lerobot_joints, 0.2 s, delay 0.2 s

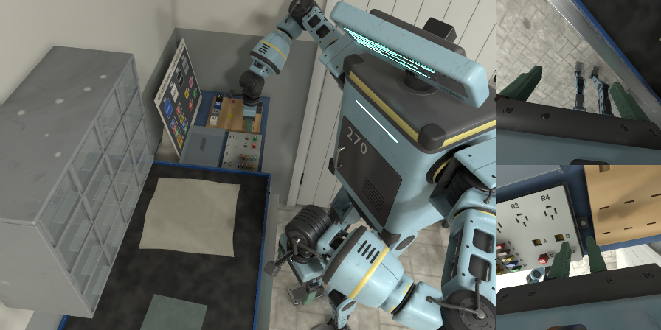R joints 58 102 -93 119 76 -50 52, 194 -520 59, -1 1 -100, -51 -86 -1, 26. L joints 94 46 -84 111 90 -94 64, 415 208 251, 0 0 -100, 0 -100 0, 110. Torso joints 518. Base. Camera 727 544 1098, -31 -61 -73, -91 41 5
{"right_j1.pos": 57.9, "right_j2.pos": 102.3, "right_j3.pos": -93.1, "right_j4.pos": 119.2, "right_j5.pos": 75.6, "right_j6.pos": -50.4, "right_j7.pos": 52.1, "right_grip.pos": 23, "left_j1.pos": 94.4, "left_j2.pos": 46.0, "left_j3.pos": -84.0, "left_j4.pos": 110.5, "left_j5.pos": 89.6, "left_j6.pos": -94.5, "left_j7.pos": 64.5, "left_grip.pos": 100, "t1.pos": 518.4, "forward.pos": 0.0, "left.pos": 0.0, "turn_left.pos": 0.0}

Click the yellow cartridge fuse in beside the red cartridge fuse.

{"right_j1.pos": 60.4, "right_j2.pos": 100.5, "right_j3.pos": -93.4, "right_j4.pos": 99.3, "right_j5.pos": 90.6, "right_j6.pos": -50.6, "right_j7.pos": 28.3, "right_grip.pos": 23, "left_j1.pos": 94.4, "left_j2.pos": 46.0, "left_j3.pos": -84.0, "left_j4.pos": 110.5, "left_j5.pos": 89.6, "left_j6.pos": -94.5, "left_j7.pos": 64.5, "left_grip.pos": 100, "t1.pos": 518.5, "forward.pos": -0.1, "left.pos": 0.0, "turn_left.pos": 0.0}
